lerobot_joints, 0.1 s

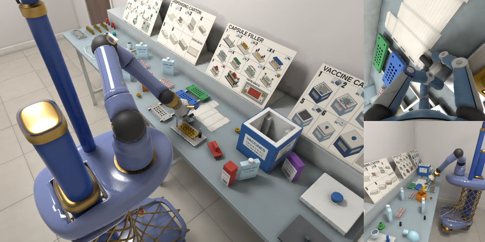R joints -79 62 -51 135 -25 -32 -99, 474 168 23, 61 3 -79, -79 -3 -61, 37, tips 0 28 103, 23 12 146, -23 12 146. Torso joints 561. Base. Camera -159 -570 906, 44 57 -69, 79 -62 0
{"j1.pos": -79.4, "j2.pos": 62.2, "j3.pos": -51.0, "j4.pos": 134.5, "j5.pos": -24.9, "j6.pos": -32.3, "j7.pos": -99.2, "grip.pos": 26, "thumb_x.pos": 0.0, "thumb_y.pos": 28.0, "thumb_z.pos": 102.7, "index_x.pos": 22.9, "index_y.pos": 11.5, "index_z.pos": 146.4, "middle_x.pos": -22.8, "middle_y.pos": 12.0, "middle_z.pos": 146.1, "t1.pos": 561.3, "forward.pos": 0.0, "left.pos": 0.0, "turn_left.pos": 0.0}

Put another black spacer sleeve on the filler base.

{"j1.pos": -79.2, "j2.pos": 62.5, "j3.pos": -50.9, "j4.pos": 134.3, "j5.pos": -24.8, "j6.pos": -32.4, "j7.pos": -99.1, "grip.pos": 28, "thumb_x.pos": 0.0, "thumb_y.pos": 27.9, "thumb_z.pos": 102.7, "index_x.pos": 22.9, "index_y.pos": 17.0, "index_z.pos": 147.2, "middle_x.pos": -23.3, "middle_y.pos": 16.5, "middle_z.pos": 147.9, "t1.pos": 561.2, "forward.pos": 0.1, "left.pos": -0.2, "turn_left.pos": 0.0}
